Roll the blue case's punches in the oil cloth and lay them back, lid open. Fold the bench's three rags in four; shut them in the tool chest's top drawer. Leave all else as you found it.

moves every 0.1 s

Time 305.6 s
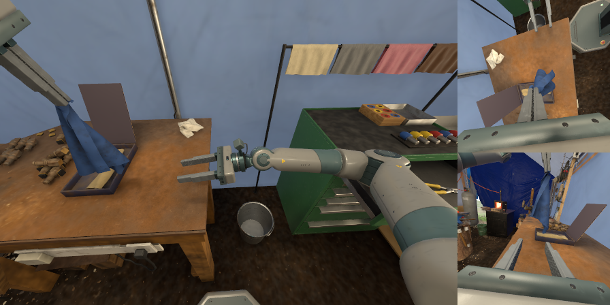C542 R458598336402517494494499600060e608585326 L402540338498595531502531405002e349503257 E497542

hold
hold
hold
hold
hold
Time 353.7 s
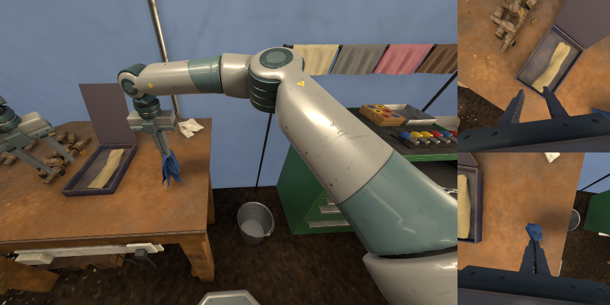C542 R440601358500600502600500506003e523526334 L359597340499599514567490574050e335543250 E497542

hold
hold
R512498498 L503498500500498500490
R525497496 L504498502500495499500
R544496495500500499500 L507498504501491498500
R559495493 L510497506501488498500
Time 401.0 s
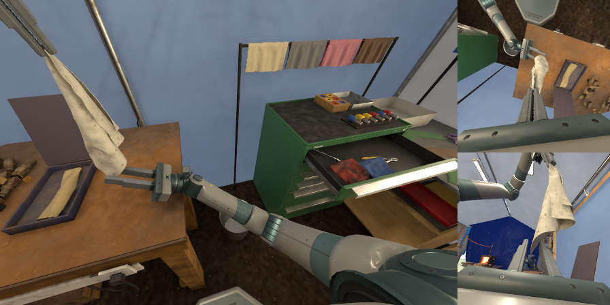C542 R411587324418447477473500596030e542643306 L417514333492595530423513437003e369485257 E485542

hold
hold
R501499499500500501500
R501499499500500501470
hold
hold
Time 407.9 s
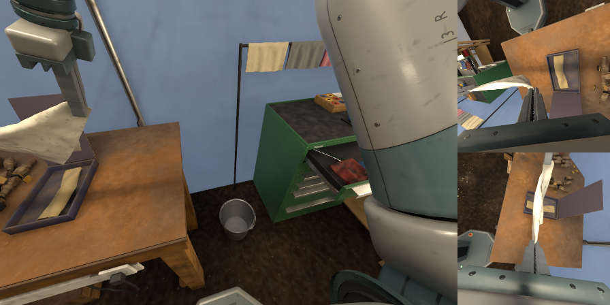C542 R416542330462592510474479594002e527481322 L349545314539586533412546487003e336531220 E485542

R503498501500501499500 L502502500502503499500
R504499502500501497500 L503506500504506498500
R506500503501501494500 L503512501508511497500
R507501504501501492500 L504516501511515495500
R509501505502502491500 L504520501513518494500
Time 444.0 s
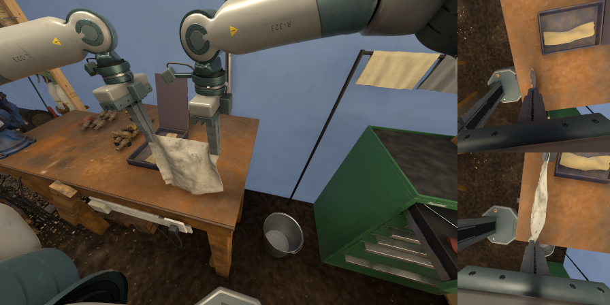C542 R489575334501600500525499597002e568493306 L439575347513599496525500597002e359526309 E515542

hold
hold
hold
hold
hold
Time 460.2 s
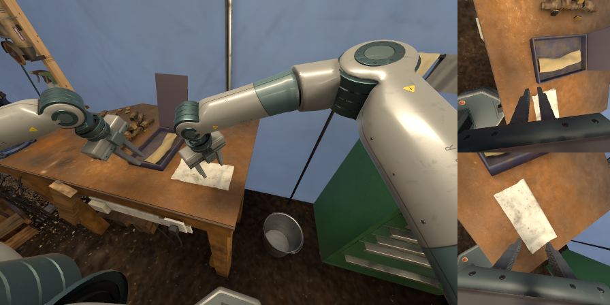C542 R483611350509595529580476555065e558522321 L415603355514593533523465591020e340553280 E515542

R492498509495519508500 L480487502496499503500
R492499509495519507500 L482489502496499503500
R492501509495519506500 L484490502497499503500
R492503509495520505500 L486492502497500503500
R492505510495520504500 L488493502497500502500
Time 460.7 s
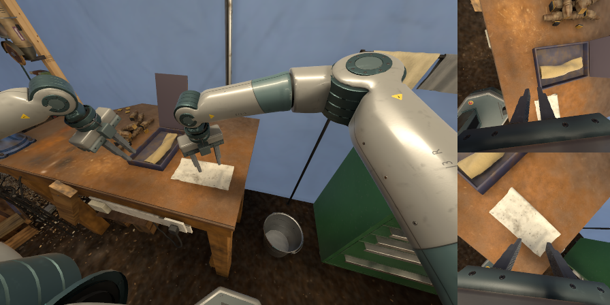C542 R480611353507598521592486536065e557527322 L408600356511595528524470592020e340553280 E515542

R492505510495520504500 L488494502497500502500
R492505510495520504500 L489494502497500502500
R492505510495520505500 L488494501
R492505510495520504500 L489493502498499502500
R493505510494520504500 L488493502498499502500
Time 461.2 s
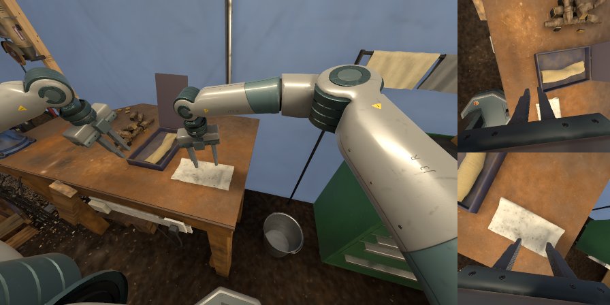C542 R476613358505599511599494508065e552531323 L403597357509597524524474593020e341552280 E515542

R492505510494520504500 L488493502497499502500
R492505510494520504500 L489494502497500502500
R492505510495519504500 L489494501497500502500
R493504508496517504500 L491495501498500502500
R495503506497513503500 L493495501
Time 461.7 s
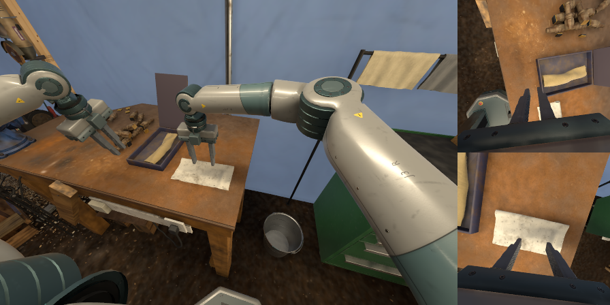C542 R473615362502600502598498482065e548537323 L398596358506598521524478595020e341551281 E515542

R496501503498509502500 L496496500
R498500501
hold
hold
hold
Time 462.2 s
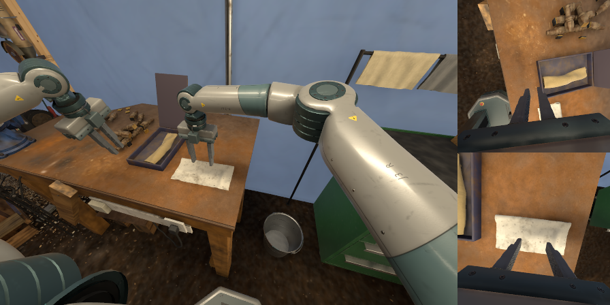C542 R472616363500600500597499475065e546538323 L397595358506598520524479595020e341551282 E515542

R501505500
R500511500500499500500
R499521502
R498528502501498501500
R497532503
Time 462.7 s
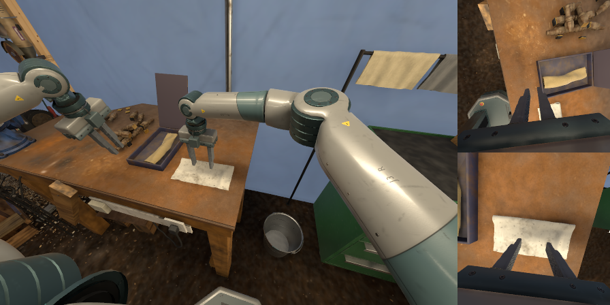C542 R471621364500600500597500475065e545541323 L397595358506598520524479595020e341551282 E515542

R498532502
R498528502
R499523500500499500500
R500517499
R500511499
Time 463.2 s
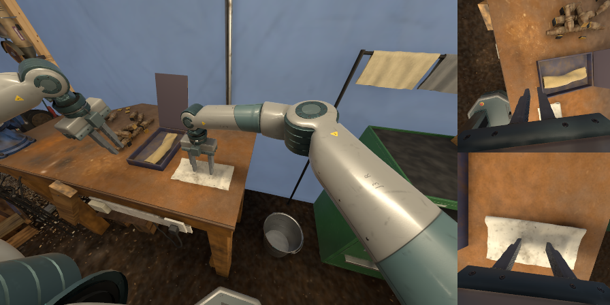C542 R471633365500600500597500477065e544548324 L397595358506598520524479595020e341551282 E515542

hold
hold
R501500499
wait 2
R501500499
R501502499
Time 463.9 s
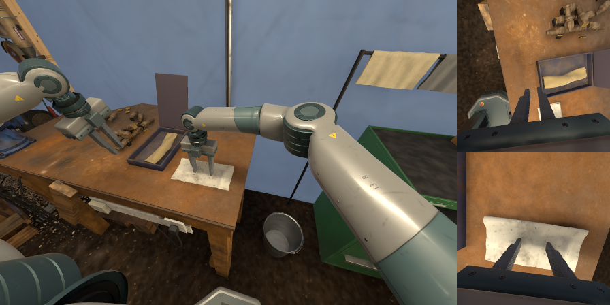C542 R471634365500600500597500477065e544549324 L397595358506598520524479595020e341551282 E515542

R501503498
R501504498
R501505498
R501504498 L500499499
hold
R501503498
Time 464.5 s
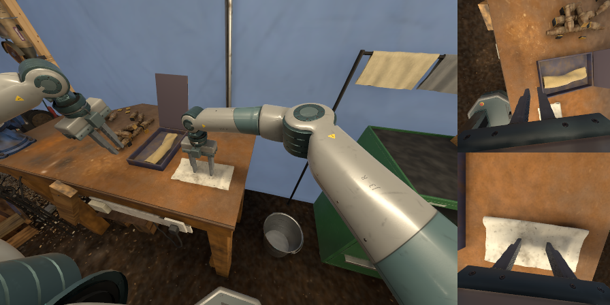C542 R471635366500600500597500477065e543550324 L397595359506598520525479595020e341551282 E515542

hold
L501499499
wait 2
R501503498500500500497
hold
R501503499500500500497
hold
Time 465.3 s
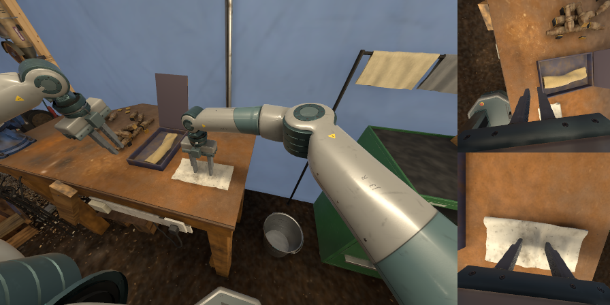C542 R471634366500600500597500477060e543550324 L397595359506598520524479595020e341551282 E515542

R501503499500500500497
hold
R501503498500500500497
hold
R501503498500500500497
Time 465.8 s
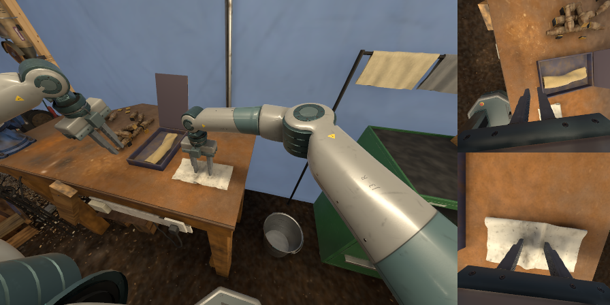C542 R470634366500600500597500477055e543550324 L397595359506598520524479595020e341551282 E515542

hold
R501503498500500500497
hold
R501503498500500500497
hold
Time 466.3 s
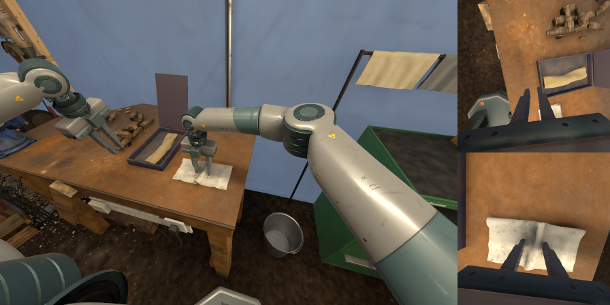C542 R470634366500600500597500477047e543550324 L397595359506598520524479595020e341551282 E515542

R501503498500500500497
hold
R501503499500500500497
hold
R501503499500500500497
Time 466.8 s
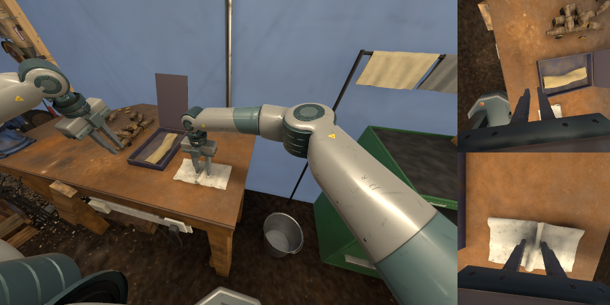C542 R470634366500600500597500477042e543550324 L397595359506598520524479595020e341551282 E515542

hold
R501503498500500500497
hold
R501503498500500500497
hold
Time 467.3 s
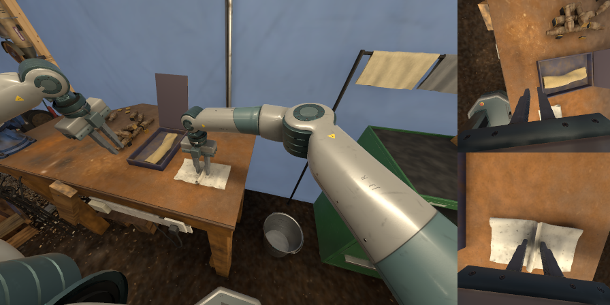C542 R470634366500600500597500477034e543550324 L397595359506598520524479595020e341551282 E515542

R502503498500500500497
hold
R502503498500500500497
hold
R501504499500500500497
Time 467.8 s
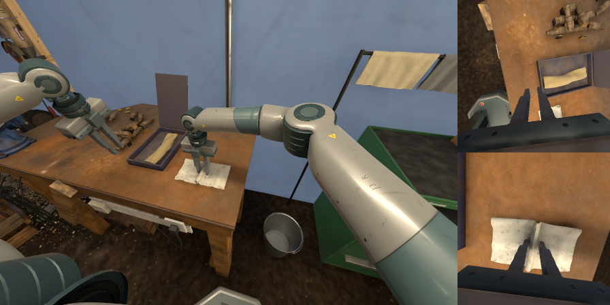C542 R470634366500600501597500477029e544550324 L397595359506598520524479595020e341551282 E515542

R501503499
R501503499500500500497
hold
R501503498500500500497
hold
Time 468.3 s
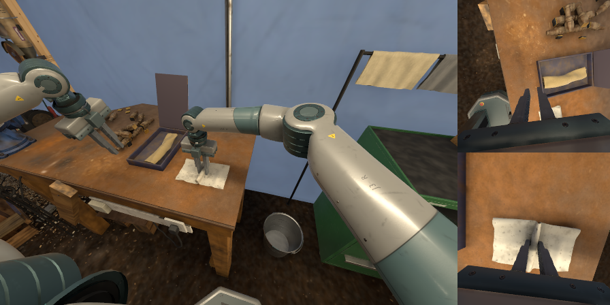C542 R470634366500600501597500477022e543550324 L397595359506598520524479595020e341551282 E515542

R501504498500500500497
hold
R501503498500500500497
hold
R501503498500500500497
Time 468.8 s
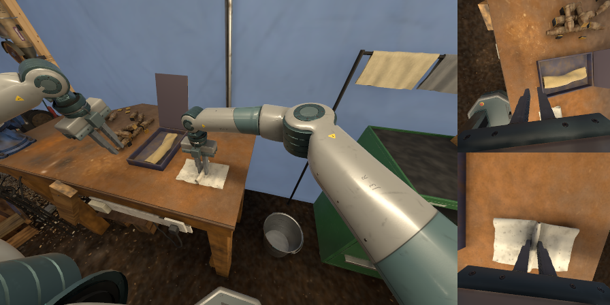C542 R470634366500600501597500477018e543550324 L397595359506598520524479595020e341551282 E515542

hold
R501503498500500500497
hold
R501503499499500500497
hold
hold
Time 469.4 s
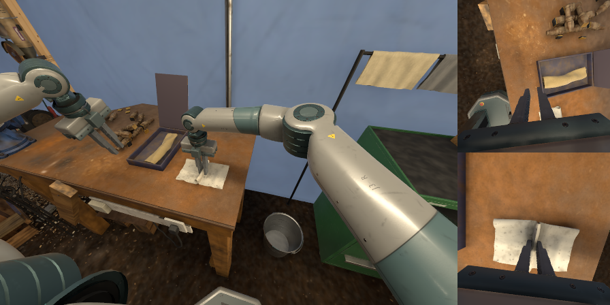C542 R470634366500600500597500477014e543550324 L397595359506598520524479595020e341551282 E515542

hold
hold
R501504498
hold
R501503498
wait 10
R501499499500500500493
R501499498500500500493
R501497498500500500495
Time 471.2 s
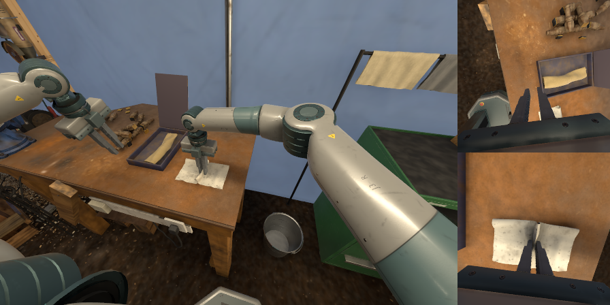C542 R470634366500600500597500477010e543550324 L397595359506598520524479595020e341551282 E515542

R501496498500500500495
hold
hold
hold
hold
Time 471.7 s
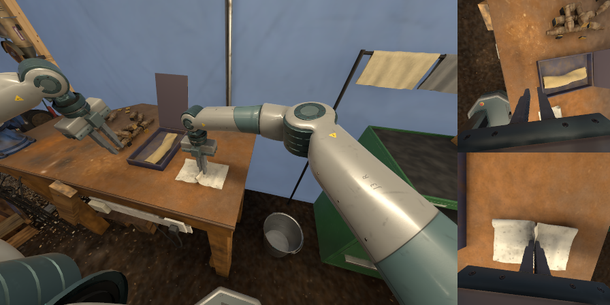C542 R471634365500600500597500477004e544549324 L397595358506598520524479595020e341551281 E515542

hold
R501496499
R501493499
R501488499
R501485498501501501500
R501480498
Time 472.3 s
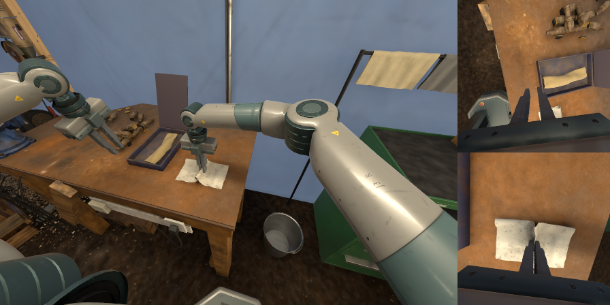C542 R471630365500600500597500477004e544547324 L397595358506598520524479595020e341551281 E515542

R501477498
R502472497500500500500
R502468496
R503465496
R503462496
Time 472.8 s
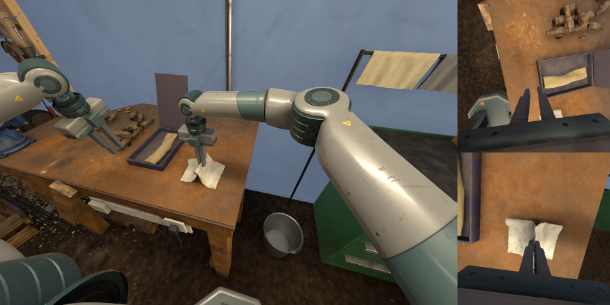C542 R471619365499600501597501477004e546541323 L397595358506598520524479595020e341551281 E515542

R503462496
R503461496
R503462496
R503463496
R502468496
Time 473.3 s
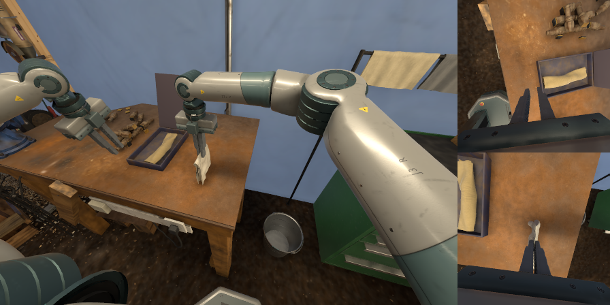C542 R472607364499600500597501476004e547533322 L397595358506598520524479595020e341551281 E515542

R502474497
R502483497
R501490498
hold
hold
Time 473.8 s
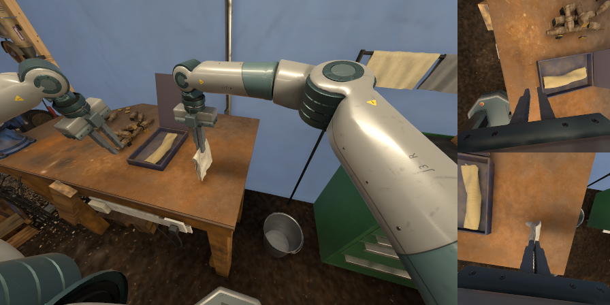C542 R472600363500600500597501476004e547529322 L397595358506598520524479595020e341551282 E515542

hold
hold
hold
hold
hold
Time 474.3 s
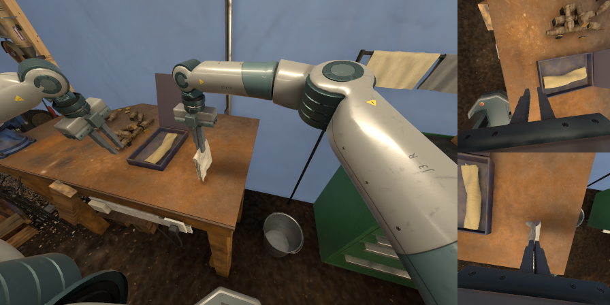C542 R472600363500600500597500477004e547529322 L397595358506598520524479595020e341551281 E515542

hold
hold
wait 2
E492500
E470500
E438500
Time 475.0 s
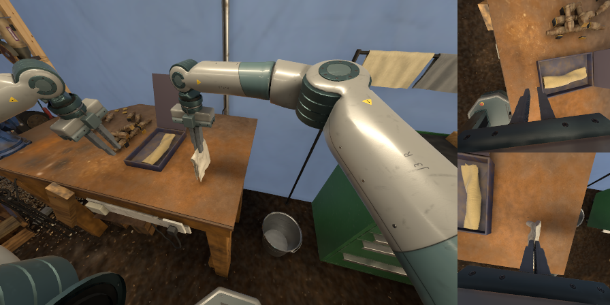C542 R468600362500600500598500480004e544529323 L393595355505598520521479595020e340551276 E513542

E404500
E375500
E356500
E349500
E354500
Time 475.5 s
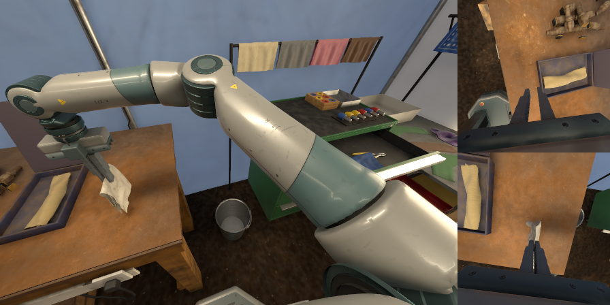C542 R404600328500600500595500533004e490529333 L344595283494598520470479593020e338551188 E482542

E372500
E400500
E436500
hold
hold
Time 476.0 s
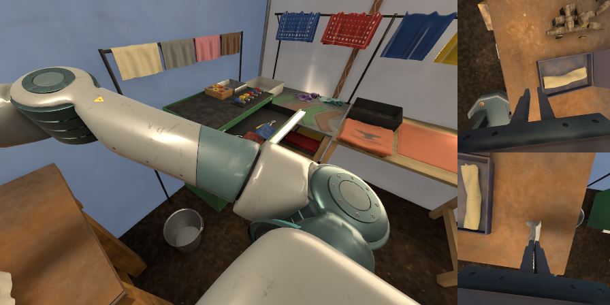C542 R365600259500600500561500579004e434529311 L340595188484598513423479561020e387551106 E449542

hold
hold
hold
hold
R509498507
R517496514
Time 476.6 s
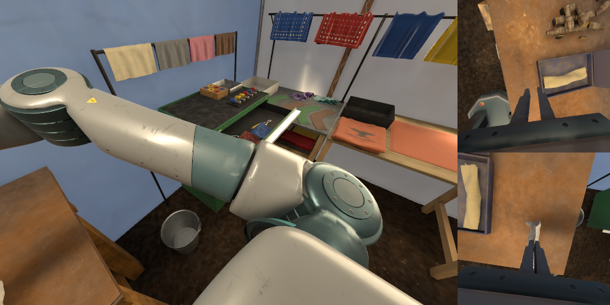C542 R366600258500600500560500580004e433529310 L340595186484598513422479560020e389551105 E448542

R528493526
R538491534500501500500
R544490540
R547490542
R548490542
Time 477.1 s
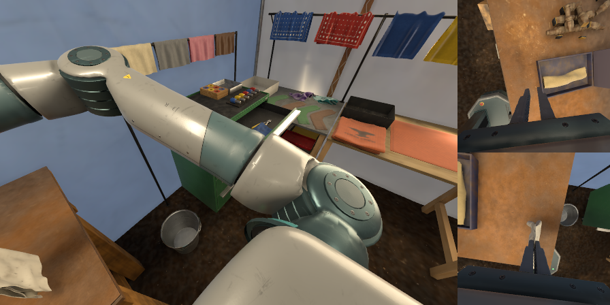C542 R380597271499600500560501580004e441524327 L340595186484598513423479560020e389551104 E448542

R549490542
R549490542
R549490543500501499500
R549491543
R548491544
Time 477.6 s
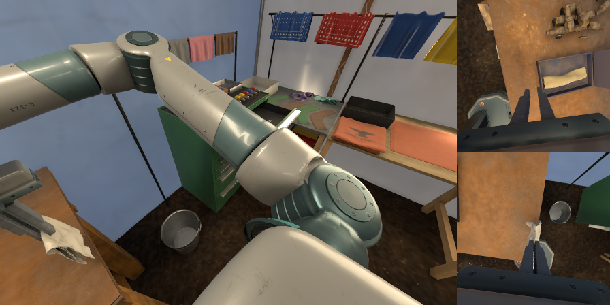C542 R396594285499600500561501579004e456521347 L340595186484598513423479560020e389551104 E448542

R548493544
R547494545
R546496546
R546496546
R546497546e551501534
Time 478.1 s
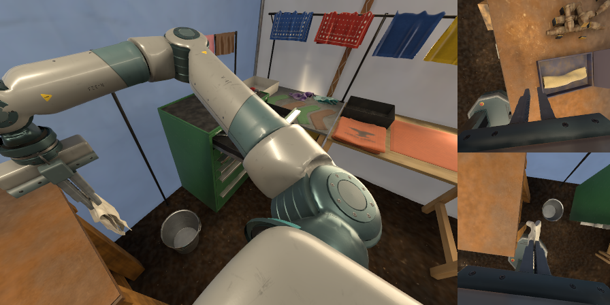C542 R413592303499600500561501579004e474520363 L340595186484598513423479560020e389551104 E448542

R546497546e552501531
R546497546
R546497546
R546497546
R546497546
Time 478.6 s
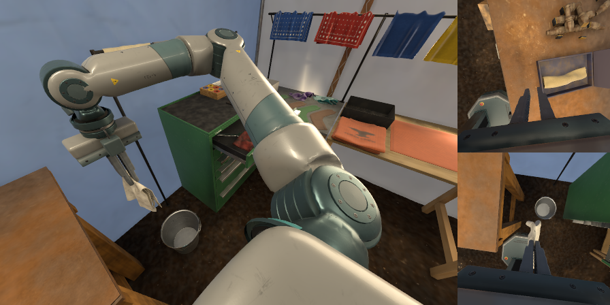C542 R430591320499600500561501579004e496522375 L340595186484598513422479560020e389551104 E448542

R545497546
R545498546
R546498546e559509513
R546498546
R546498546
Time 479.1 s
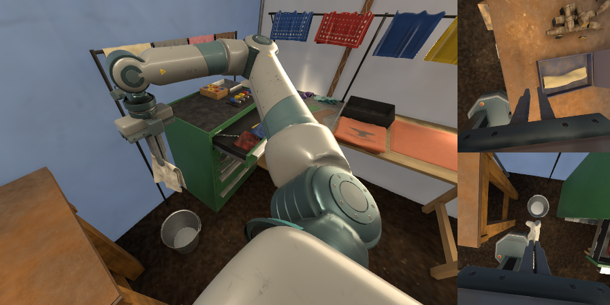C542 R448590340499600500561501579004e520526382 L340595186484598513422479560020e389551104 E448542

R545498546
R544500547
R544501547
R544502547e555515498
R544502547
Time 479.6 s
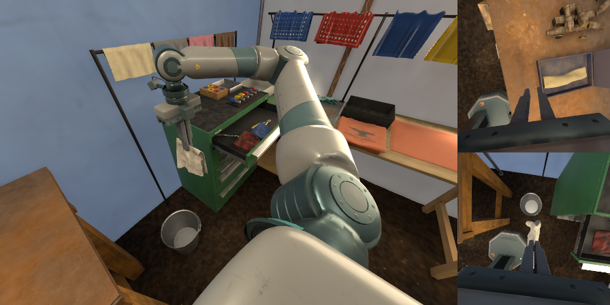C542 R463591356499600500561501579004e543532384 L340595186484598513423479560020e389551104 E448542

R544502547
R544502547
R544502548
R544502548
R544502548
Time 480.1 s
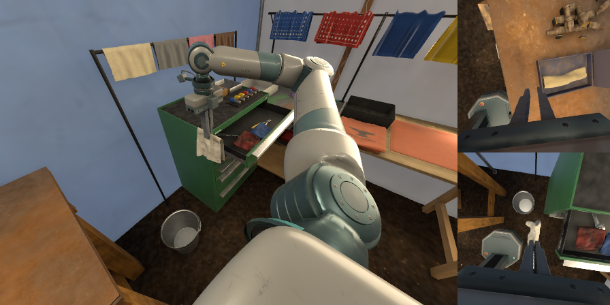C542 R480592377499600499561501579004e563539381 L340595186483598513423479560020e388551104 E448542

R544502547
R543503547
R543504547
R543505546
R542506545
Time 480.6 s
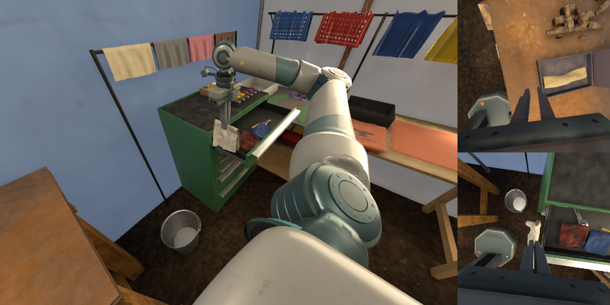C542 R495593393499600499561501579004e576545377 L339595186483598513423479560020e388551104 E448542

R538506539
R530505532
R520503520
hold
hold
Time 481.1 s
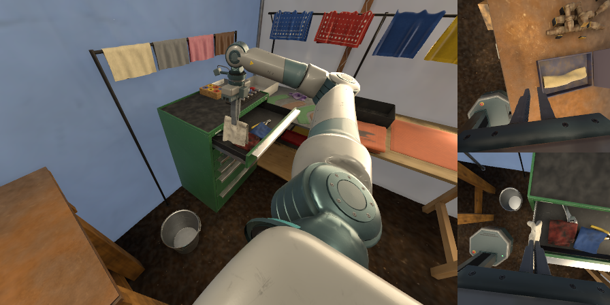C542 R505595405499600499561501579004e582548374 L339595186483598513423479560020e388551104 E448542

hold
hold
hold
hold
R500499499
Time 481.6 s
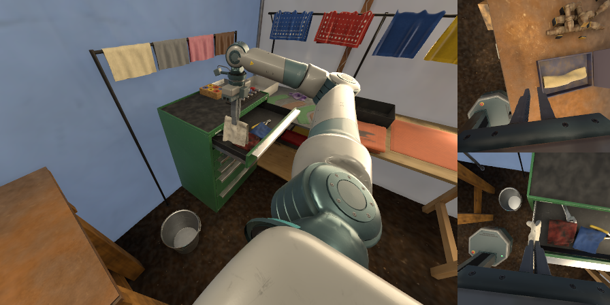C542 R506595405500600500561500579004e582548374 L339595186483598513423479560020e388551104 E448542

R499499499
hold
hold
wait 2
R498503497
R495507494
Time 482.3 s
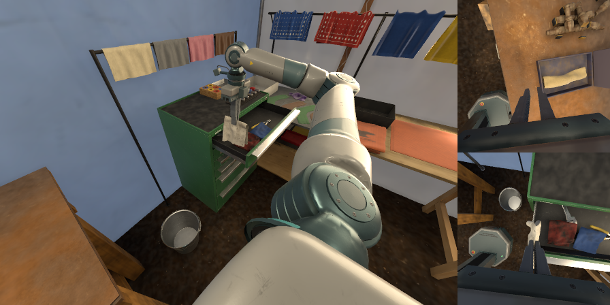C542 R505595405500600500561500579004e582548374 L339595186483598513423479560020e388551104 E448542

R491513491499500501500
R488518488498500501500e495499502
R487521488498500502500e497498501
R487523489497500502500e496498502
R492525493496500503500e499503501
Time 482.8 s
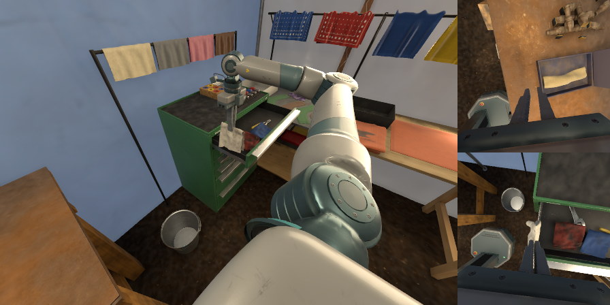C542 R501602401498600498561503579004e581548375 L339595186483598513423479560020e388551104 E448542

R497526498495500504500
R503526503494500505500
R507523508493500506500
R512519513492500507500
R514516517492500507500
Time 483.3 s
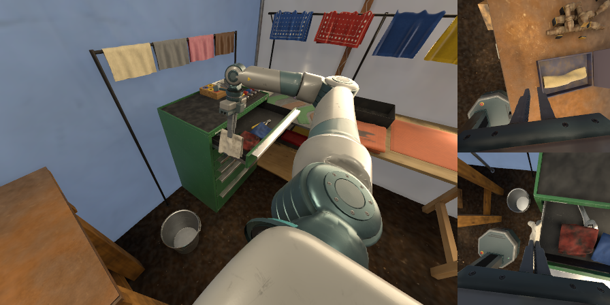C542 R501612403492599490560513579004e583550374 L339595186483598513423479560020e388551104 E448542

R516514519492500507500
R516513520492500507500
R517512520492500507500
R517512520491500508500
R517512520491501508500
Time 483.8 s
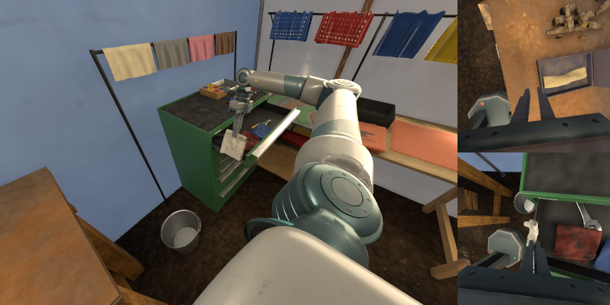C542 R507617410483596478558528576004e585552373 L339595186483598513423479560020e388551104 E448542

R517512520491501507500
R517511520492500507500
R516511519492500507500
R516512519492500507500
R516513519492500507500
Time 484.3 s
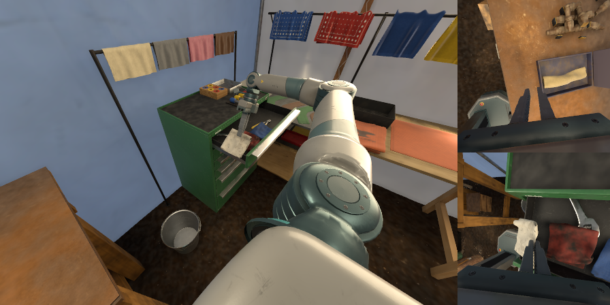C542 R512622417475591468556541572004e583553374 L339595186483598513423479560020e388551104 E448542

R516513520492500507500
R516513520492500507500
R516514519491500507500
R516515518491500506500
R515516517491500506500
